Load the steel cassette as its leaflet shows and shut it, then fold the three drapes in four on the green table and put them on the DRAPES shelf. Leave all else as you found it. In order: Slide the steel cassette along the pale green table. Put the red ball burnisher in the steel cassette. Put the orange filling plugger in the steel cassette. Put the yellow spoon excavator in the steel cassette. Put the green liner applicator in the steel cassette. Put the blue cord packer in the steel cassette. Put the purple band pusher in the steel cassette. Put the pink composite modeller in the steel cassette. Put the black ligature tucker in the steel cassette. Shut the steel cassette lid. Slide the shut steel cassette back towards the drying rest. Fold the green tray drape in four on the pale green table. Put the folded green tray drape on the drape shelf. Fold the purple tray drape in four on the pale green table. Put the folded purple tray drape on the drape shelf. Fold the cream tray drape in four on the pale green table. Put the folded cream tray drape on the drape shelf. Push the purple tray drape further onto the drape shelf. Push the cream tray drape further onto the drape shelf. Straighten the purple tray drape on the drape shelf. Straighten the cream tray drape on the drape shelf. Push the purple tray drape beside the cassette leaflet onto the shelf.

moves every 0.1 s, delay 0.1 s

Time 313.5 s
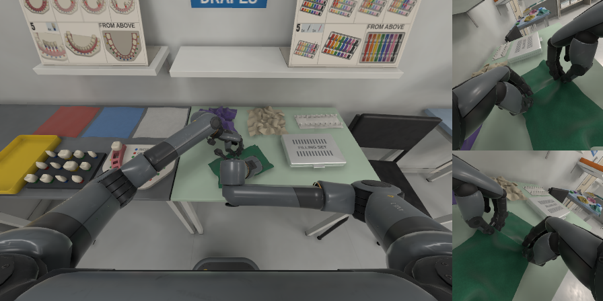C552 R519645341491597523586496551000t518542621i525558623m506559622r486543556e586595286 L507647363513597480407505465000t518458621i524443624m506445623r486457556e427595294 E500552

R500475501500499500500 L500476500500499500500
R501475501500498500500 L500475499500498501500
R501475501500498500500 L500474499
R501475501500498500500e503491505 L500475500500498500500
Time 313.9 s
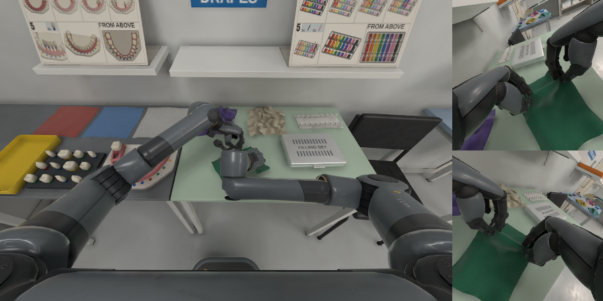C552 R519634341490597523585496552000t518542621i525558623m506559622r486543556e588591288 L507636363513597480407505463000t518458621i524443624m506445623r486457556e424593295 E500552

R501475501e503488507 L499476500
R500476501499498500500e505480512 L499476500499498500500
R501476501e507473514 L499476500499498500500
R502476501500497499500e507472513 L499476500500497500500
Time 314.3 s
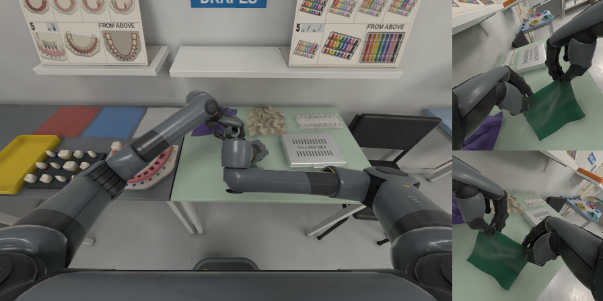C552 R520623342490597523584496555000t518542621i525558623m506559622r486543556e590586291 L507625363513597480408505461000t518458621i524443624m506445623r486457556e422590296 E500552

R503478505501494499500e509476507 L498478502501494499500
R504483509501490499500e512481501 L496482504501490499500
R504489513501487499500 L495488505502487499500
R505495516502485499500 L495494506502485499500
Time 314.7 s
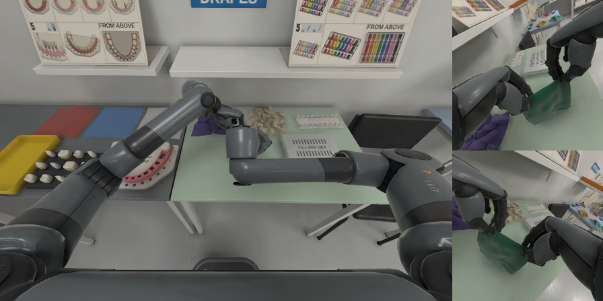C552 R521614344489597523578494562000t518542621i525558623m506559622r486543556e594575295 L506615364516597482412506452000t518458621i524443624m506445623r486457556e419588297 E500552

R505497517503484499500 L496496507502485498500
R505497517503484499500 L496497507502485498500
R505497517502484499500 L495497506503484499500
R505497517502484499500 L495497506503484499500
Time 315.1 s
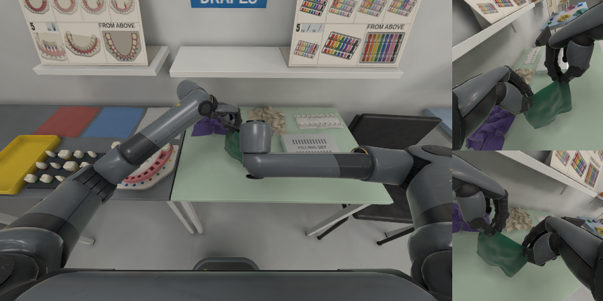C552 R523612351486596523562490578000t518542621i525558623m506559622r486543556e601569292 L504613367521597490425509434000t518458621i524443624m506445623r486457556e416591293 E500552

R504497517503484500500e514486491 L497497506503484499500
R504497518503485500500 L497497506502484498500
R504497518503485499500 L497497505502484498500
R503497518502484499500 L498497505503485499500
